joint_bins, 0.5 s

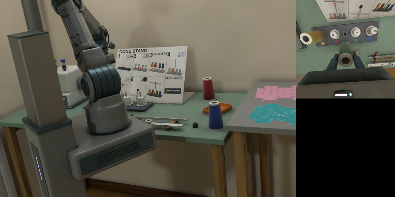R joints -87 40 -35 92 26 56 14, 308 492 175, 0 0 -100, 49 -87 0, 45. Torso joints 484. Base. Camera -426 -1098 595, 49 82 -30, 83 -55 -13

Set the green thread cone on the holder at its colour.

160 134 131 108 125 140 107 79 128 128 128 128
